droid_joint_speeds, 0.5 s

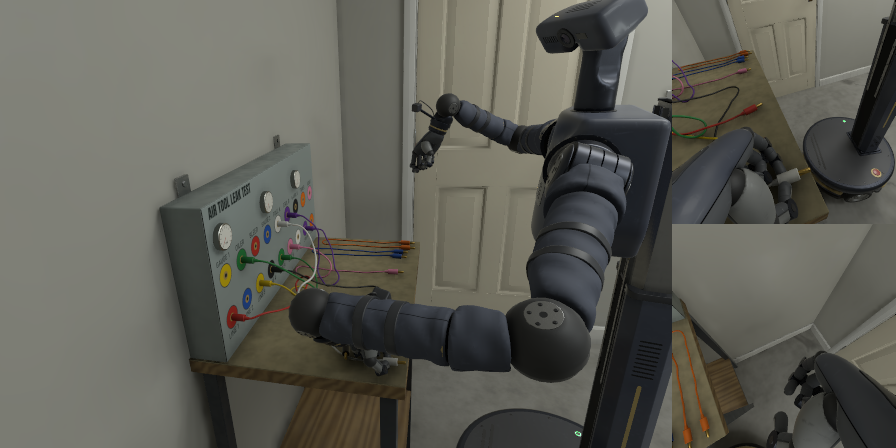R joints 55 70 -35 119 79 -97 91, 467 -303 1050, -8 52 -85, 70 -58 -42, 11, tips 17 28 106, 17 66 108, 6 43 74, -10 40 66, -22 39 60. L joints 17 69 -23 86 112 -97 -64, 354 407 862, -46 -7 -89, -20 98 3, 0, tips 18 -35 105, 19 -57 107, 7 -44 69, -10 -40 61, -21 -40 55. Torso joints 681. Base. Camera 170 988 1369, 40 -85 -35, -91 -41 -5

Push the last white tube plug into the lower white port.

[0.00, 0.00, 0.00, 0.00, 0.00, 0.00, 0.00, 0.89, 0.000, 0.000, 0.000, 0.000, 0.000, 0.000, 0.000, 0.000, 0.000, 0.000, 0.000, 0.000, 0.000, 0.000, 0.000, 0.15, 0.25, 0.09, 0.06, -0.02, -0.02, 0.62, 1.00, -0.004, 0.023, 0.020, -0.006, -0.022, 0.019, 0.000, 0.000, -0.011, 0.000, -0.002, -0.008, -0.001, -0.003, -0.005, 0.000, 0.000, 0.000, 0.000]
